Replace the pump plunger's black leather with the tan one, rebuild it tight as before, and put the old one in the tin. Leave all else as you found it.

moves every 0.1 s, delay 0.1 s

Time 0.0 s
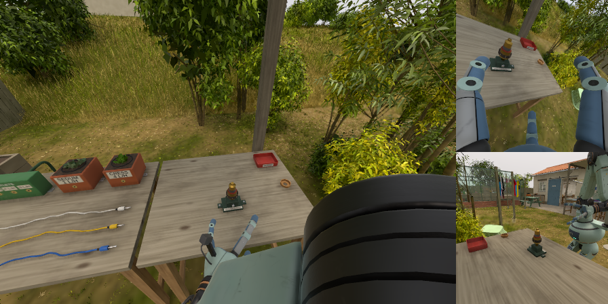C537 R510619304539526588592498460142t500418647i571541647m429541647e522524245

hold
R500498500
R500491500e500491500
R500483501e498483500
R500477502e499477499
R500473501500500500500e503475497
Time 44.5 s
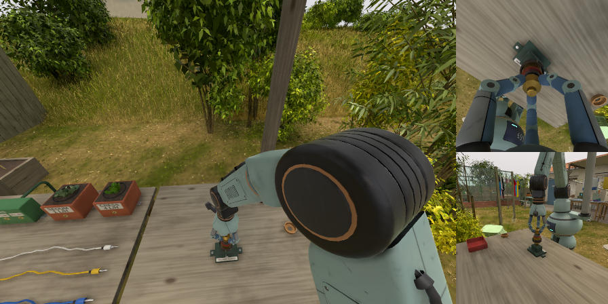C537 R501659321500600500591500542026t500479646i518510646m481510646e531532272

R500497499500444501500
R500497500500444501500
R500497500500445500500
R500497500500446500500t500512494i485490492m516493492
R500497500500445500500
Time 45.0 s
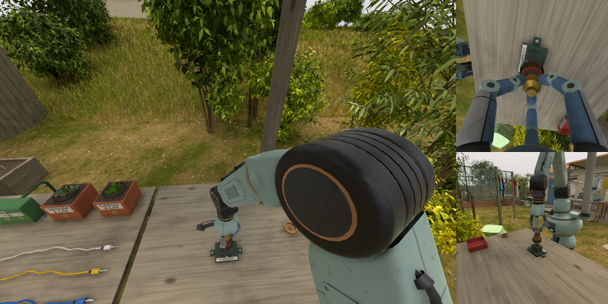C537 R501659321500600500500500600025t500479646i518510646m481510646e531532272

R500497500500445500500
R500497500500444500500
R500497500500445501500
R500497500500445501500
R500497500500445500500
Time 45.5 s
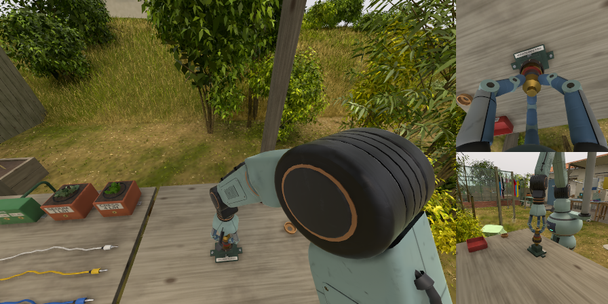C537 R501659321500600500420500560025t500479646i518510647m482510646e531532272

R500497500500445500500
R500497500500445500500
R500497500501444500500
R500497500501444500500
R500497500500445500500
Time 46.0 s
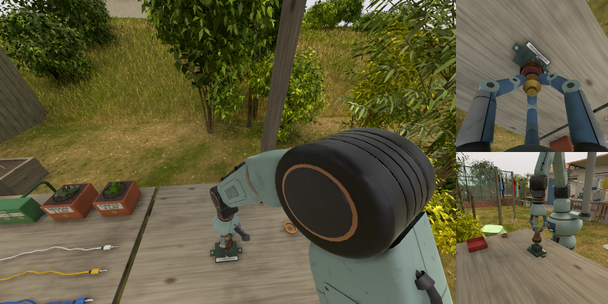C537 R501659321500600500412500453025t500479646i518510647m482510646e531532272

R500497500500445500500
R500497500500445500500
R500498499500446500500
R500501499500447500500
R500501500500456500500
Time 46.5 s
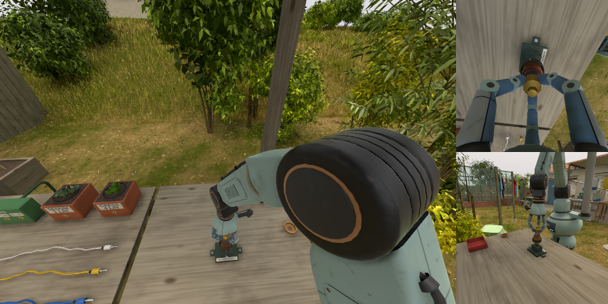C537 R501658322500600500485500401025t500480646i519510647m482511646e531531272

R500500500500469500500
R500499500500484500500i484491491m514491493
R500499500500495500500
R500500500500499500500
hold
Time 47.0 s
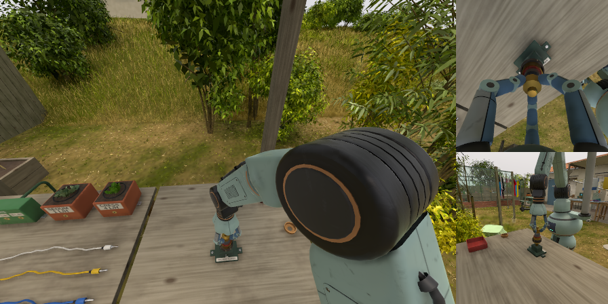C537 R501658322500600500533500406025t500479646i518510647m482511646e531531272

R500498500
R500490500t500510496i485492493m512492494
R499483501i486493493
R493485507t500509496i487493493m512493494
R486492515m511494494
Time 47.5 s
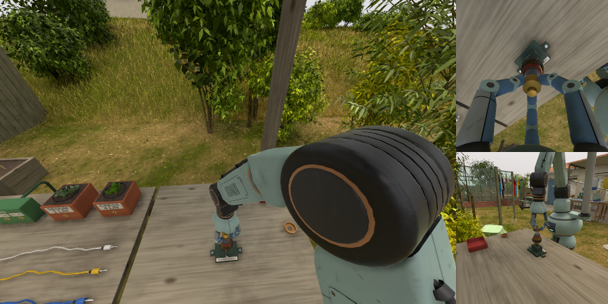C537 R501654322500600500533500406025t500479646i518510646m482510646e532530270

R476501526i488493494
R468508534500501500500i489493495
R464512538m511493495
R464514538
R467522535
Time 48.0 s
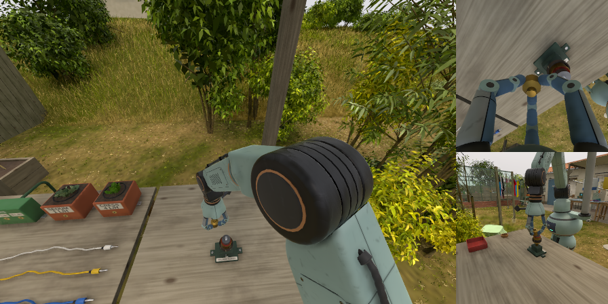C537 R486656338500600500532499405026t500479646i517510646m481511646e522543282

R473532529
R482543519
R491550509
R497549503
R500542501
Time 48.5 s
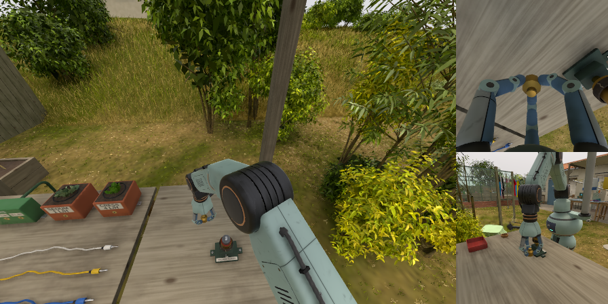C537 R476678349500600499532499405026t500479646i517510646m481511646e513564293

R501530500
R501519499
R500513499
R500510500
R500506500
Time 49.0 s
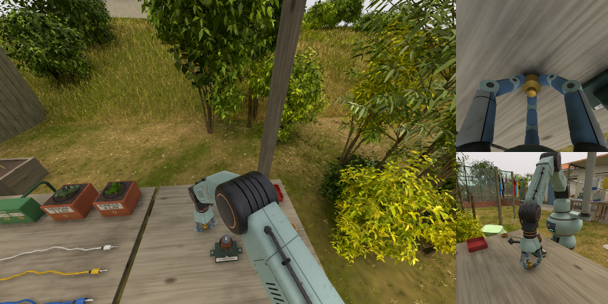C537 R475691349500600500532500405026t500479646i517510646m481511646e511571296

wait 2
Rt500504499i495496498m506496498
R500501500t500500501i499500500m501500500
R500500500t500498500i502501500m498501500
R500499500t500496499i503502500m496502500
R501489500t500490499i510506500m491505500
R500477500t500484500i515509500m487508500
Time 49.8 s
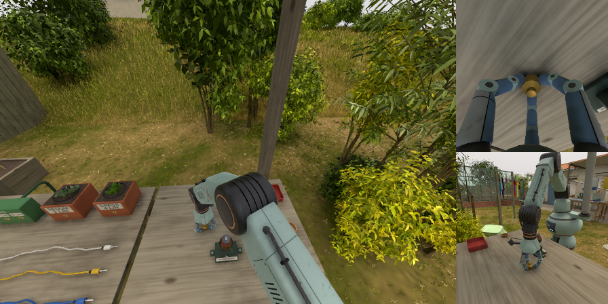C537 R475691349500600500532500405032t500475646i520512646m478512646e511569295

R500463500t500488501i512507500m490506500
R501453499
R503448496
R507449492
R516456484
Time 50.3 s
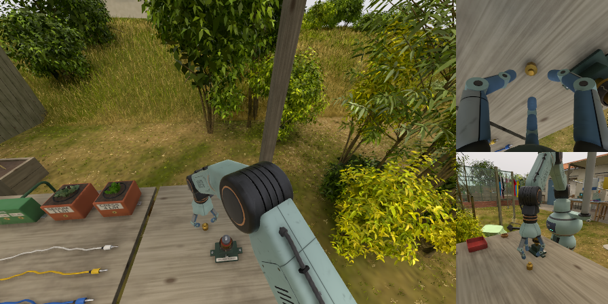C537 R476668348500600501532501405060t500462647i533519646m467519646e516553288

R524464475
R530476468
R534486464
R536492463499499500500
R535496464
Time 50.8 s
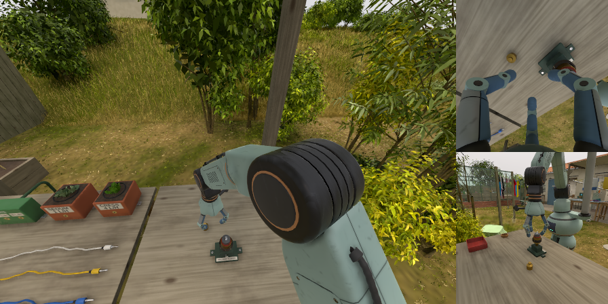C537 R491653333499600501532501405060t500462647i533519646m467519646e528534274

R527507472
R518519482
R508528492
R502531498500500499500
R500526499
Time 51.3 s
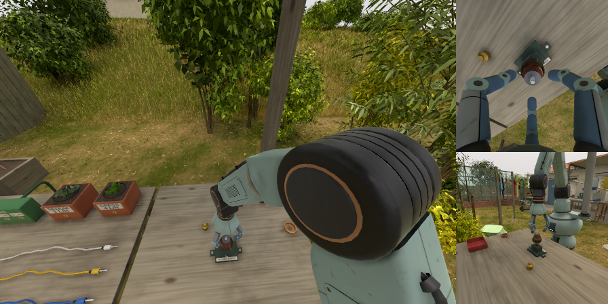C537 R501662322500600500533500406060t500462647i533519646m467519646e530534274

R500520499
R500511500
hold
hold
hold
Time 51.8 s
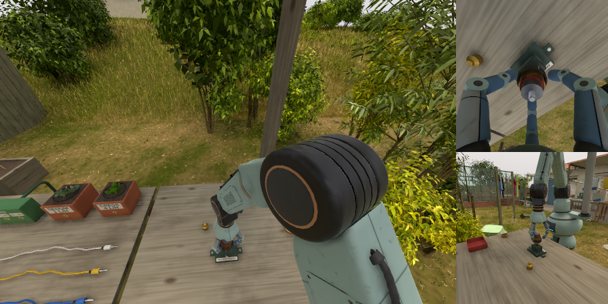C537 R501669322500600500533500406060t500462647i533519646m467519646e528536277

Rt500505500i496497500m504498500
hold
Rt500505500i496498500m504498500
Rt500505500i496498500m504498500
Rt500505500i496498500m504498500
Rt500505500i496498500m504498500
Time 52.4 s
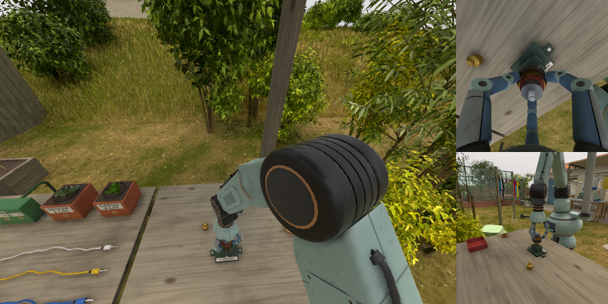C537 R501669322500600500533500406046t500470647i528516646m473516646e528536277

Rt500505500i496498500m504498500
Rt500501500i496498500m504498500
Ri496498500m499500500
Rt500506498i495497498m505496498
Rt500512496i489493495m511493495
Rt500516494i484491492m517490492
R500496500i485491493m516491493
R500490500
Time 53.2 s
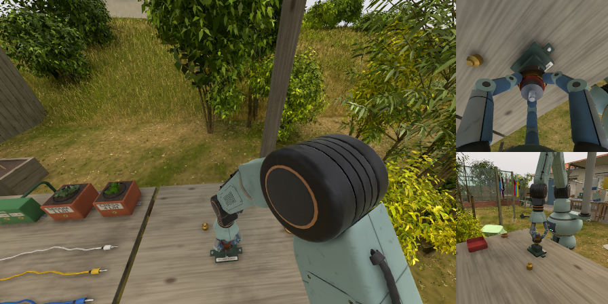C537 R501669322500600500533500406039t500473647i524514646m476514646e528536277

R500483500t500513495
R500478500
R500473500
R499468500
R500470503
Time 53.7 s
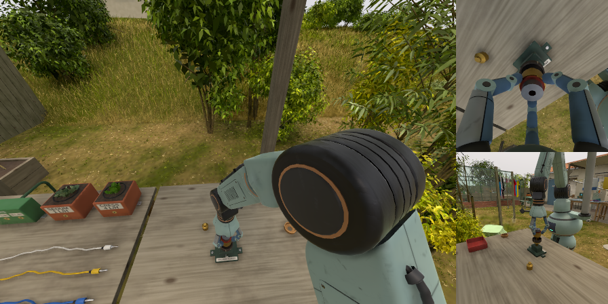C537 R501658322500600501533501406038t500473646i524514646m476514646e532530270

R500477507500501500500
R501488515499502500500
R501496524500504500500
R501503532500506500500
R501507538500507500500
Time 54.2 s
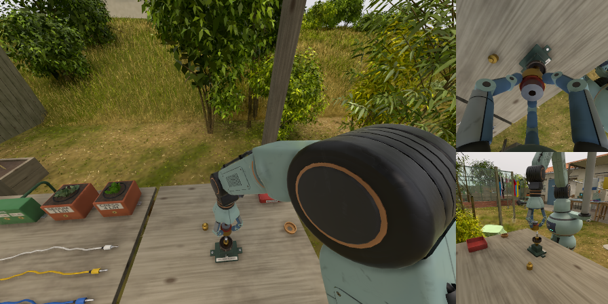C537 R502650328500600500530500405038t500473646i524514646m476514646e533530271

R501509541500507500500
R502509543500507500500
R502513541501507500500
R501519536501508500500
R501526529501506500500
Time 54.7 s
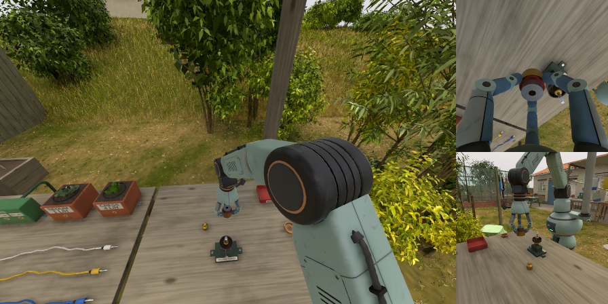C537 R503655350500600500517500401038t500473646i524514646m476514646e531542285

R501533520
R500539511
R500541505
R500537501
R500532499
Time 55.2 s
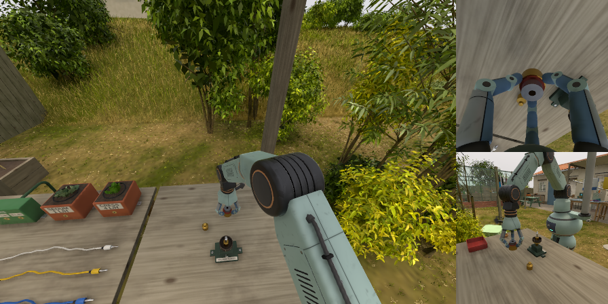C537 R503676360500600500512500401038t500473646i524514646m476514646e528560298

R500524499
R500516500
R500511500
R500509499
R500507499
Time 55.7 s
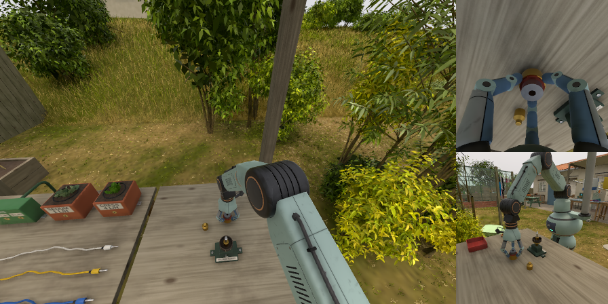C537 R503687360500600500512500401038t500473646i524514646m476514646e526566301

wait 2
Rt500510496i489492495m512492495
Rt500503499i496497499m504497499
R500500500t500499500i501501500m499501500
R500498500t500497500i503502500m497502500
R500489500t500495500i504503500m496503500
R500477500t500483500i514508500m486508500
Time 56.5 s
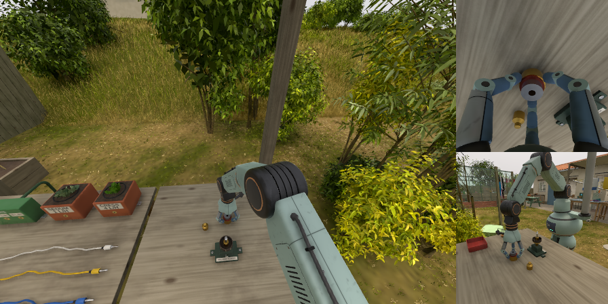C537 R503688359500600500512500401044t500471647i526516646m474516646e527565300

R500463500t500486500i512506500m489506500
R500453499m492504500
R500449492i503501500
R500451483499499500500
R499459471499495500500
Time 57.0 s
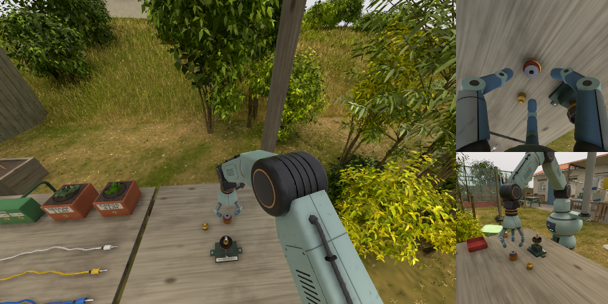C537 R503665357500600501512501401071t500456647i538522646m463522646e530549290

R498470460499492500500
R498481453500491500500
R498490449500490500500
R499497450499491499500
R499502454499492499500
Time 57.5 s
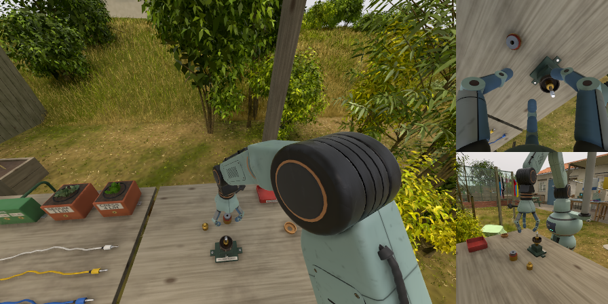C537 R502653334500600501527501404071t500456647i538522646m462522646e532533274

R499516467499494500500
R499530482
R499535493
R500533499
R500527500
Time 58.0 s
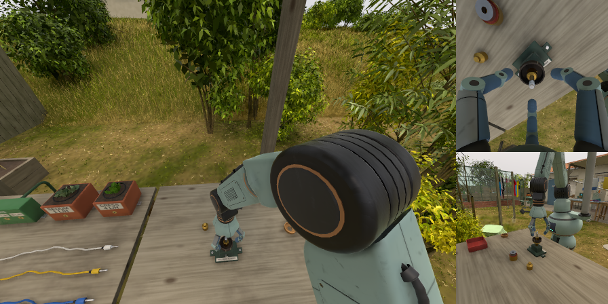C537 R501665321500600500534500406071t500456647i538522646m462522646e529536276

R500520500
R500510500
hold
hold
Rt500505500i496498500m504498500
hold
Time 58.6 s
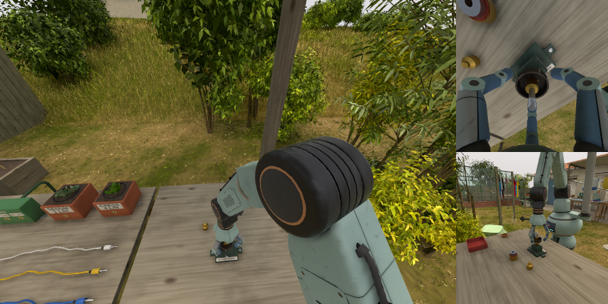C537 R501672321500600500533500406071t500456647i538522646m463522646e527539279

Rt500505500i496498500m504498500
Rt500505500i496498500m504498500
Rt500505500i496498500m504497500
Rt500505500i496498500
Rt500505500i496498500m504498500
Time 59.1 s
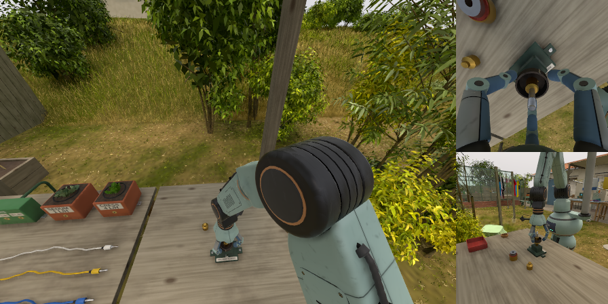C537 R501672321500600500533500406056t500465647i532519646m468518646e527539279

Rt500505500i496497500m504498500
R500501500t500502499i498498499m502499499
Rt500505498i493496498m506496498
Rt500508497i489494496m510494497
Rt500509498m511493497
R500499500i489494497
R500493500t500508498m510494497
R500485500
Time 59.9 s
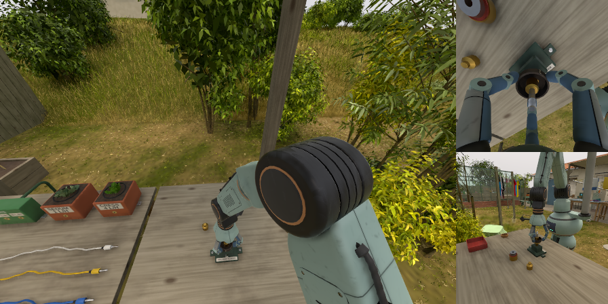C537 R501672321500600500533500406051t500467647i530517646m470517646e527539279

R500478500i490494497
R500473500
R501467501
R503464502
R512475507500504500500
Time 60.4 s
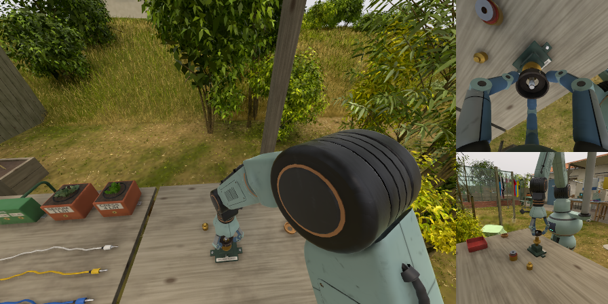C537 R502658322500600500533501406051t500467647i530517646m470517646e533530270

R522489513500508500500
R532501519499512500500
R540508524500515500500
R544513527500517499500
R543515526500516499500
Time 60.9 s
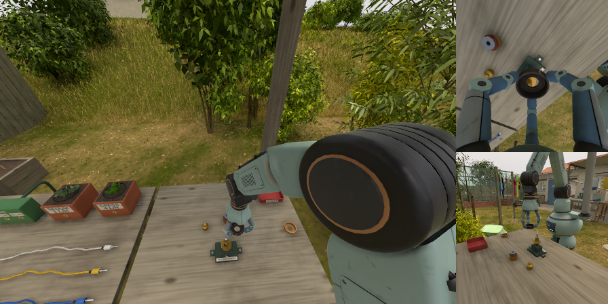C537 R515654329499600500517500401051t500467647i530517646m470517646e539530273

R538524522500514500500
R531534518501512500500
R520544512
R509549505
R502547501
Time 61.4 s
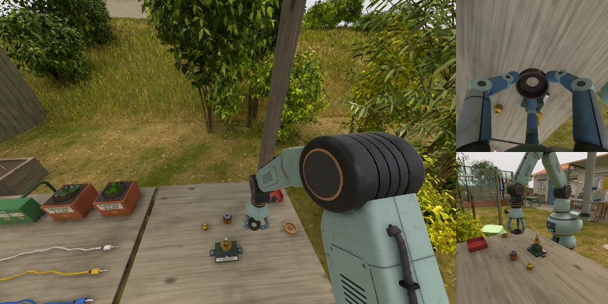C537 R534673340499600500494500400051t500467647i530517646m470517646e544544290

R500540500
R500528500
R500517500
R500512499
R500510499
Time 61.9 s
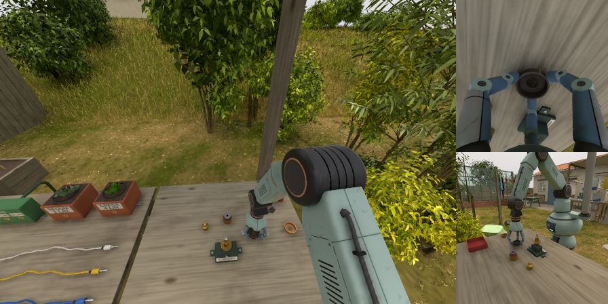C537 R534689340500600500494500400051t500467647i530517646m470517646e543552296

R500506500
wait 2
Rt500506498i492496498m508495498
R500500500t500502499i497498499m503498499
R500499500t500499500i501500500m499501500
R500498500t500497500i503502500m497502500
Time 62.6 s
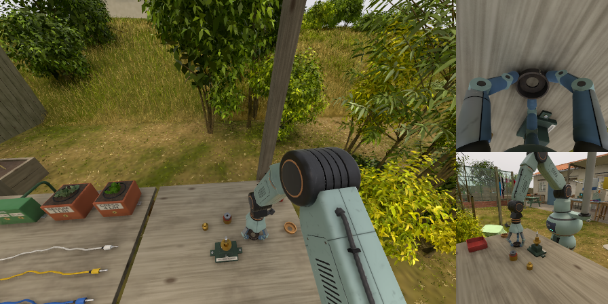C537 R534691340500600501494501400053t500466646i530518646m469518646e543554297

R500489500t500495500i504503500m496502500
R501478500t500484500i513508500m487508500
R506467500t500486500i511506500m490506500
R514462501499502500500t500491500
R528471503499508500500
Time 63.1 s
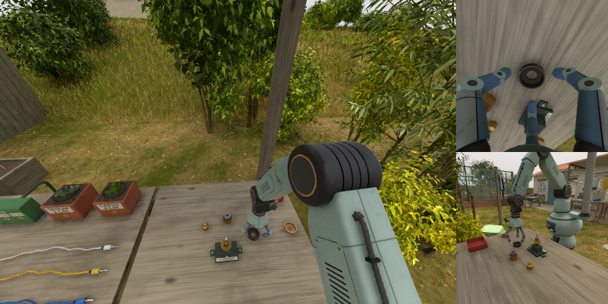C537 R537678341500600501493501400081t500451646i542525646m458524646e546545291

R541486505500513500500i501500500
R550495506500515500500
R552498506499514500500
R553500506499514499500
R551501506500514499500
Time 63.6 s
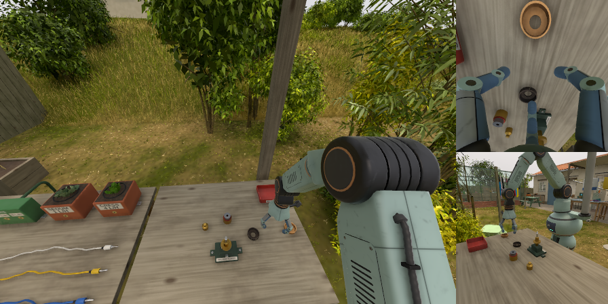C537 R560674343499600500470500405082t500451647i543525646m458525646e556543290

R548503506500514499500
R542506505500513499500
R527513503500508499500
R513516502
R503511500
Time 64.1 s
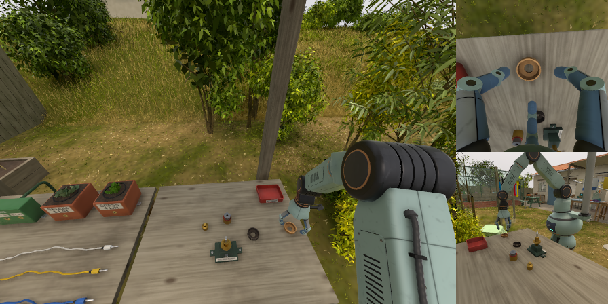C537 R581679345500600500451500413082t500451647i543525646m458525646e569548293

R501504500
hold
hold
R499507502t500505500i495498500m504497500
R499514503
R500518504t500505500i496498500m504497500
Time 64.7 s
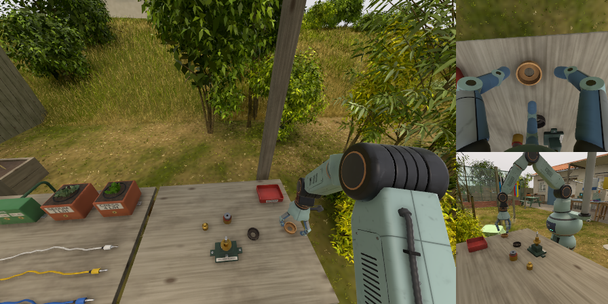C537 R582681345500600500451500413081t500452647i542524646m458524646e569550294

R500520503t500505500i496497500m504498500
R500518502t500505500i496497500m504498500
R500514501t500505500i496497500m504498500
R500508500t500505500i496498500m504498500
Rt500505500i496498500m504498500
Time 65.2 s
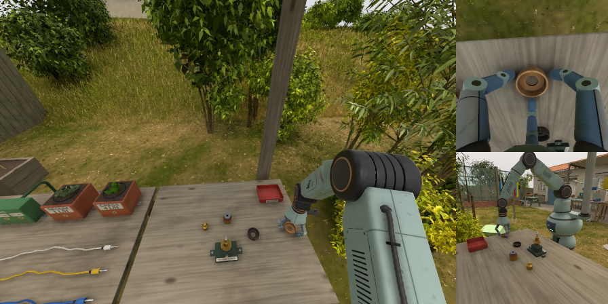C537 R582691347500600500451500413064t500461647i535520646m465520646e570557299

Rt500505500i496498500m504498500
Rt500505500i496498500m504498500
Rt500505500i496498500m504498500
Rt500502500i496498500m504498500
Rt500502499i497498499m503498499
Rt500506498i493495498m507495498
Rt500510497i489493496m511493496
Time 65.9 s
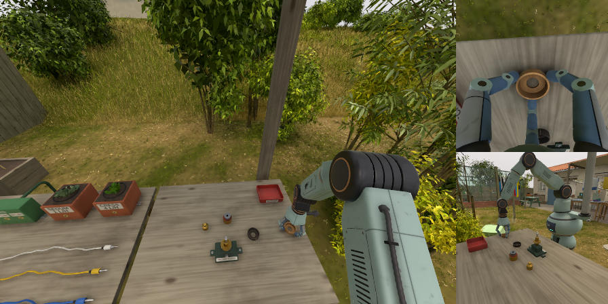C537 R582691347500600500451500413053t500467647i531518647m469518647e570557299

hold
Rm510494497
R500498500
R500490500
R500478500
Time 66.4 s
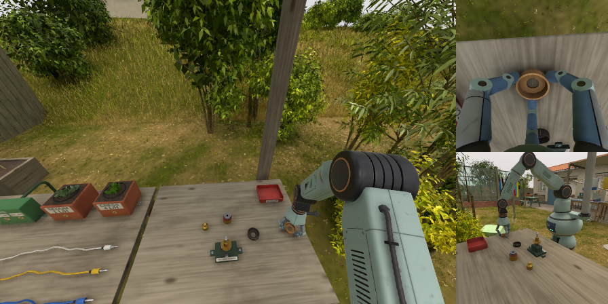C537 R582691347500600500451500413050t500468646i529517646m470517646e570557299

R499464500
R498453500
R493448497
R485449495500499501500
R472458491500493501500
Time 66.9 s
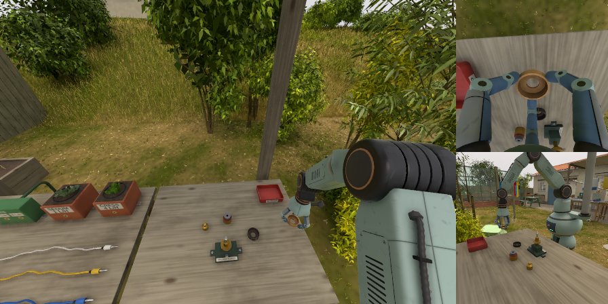C537 R579668346500600500452501413050t500468646i529517646m471517646e566540286

R462468488500486500500
R454480485499483500500
R450489484499483500500
R449495483499484500500
R447497483500484501500
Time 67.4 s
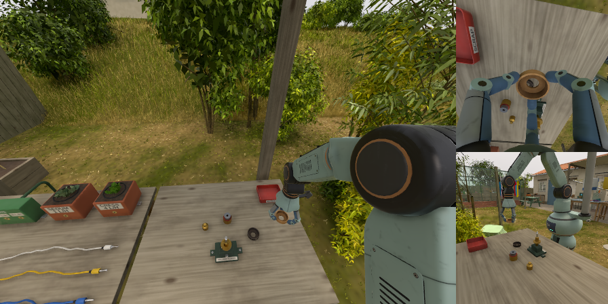C537 R559655340500600500473501404050t500468646i529517646m471517646e557532277

R447497483500485501500
R448497483500485501500
R448497483500484500500
R448497483499484500500
R448497483499484501500
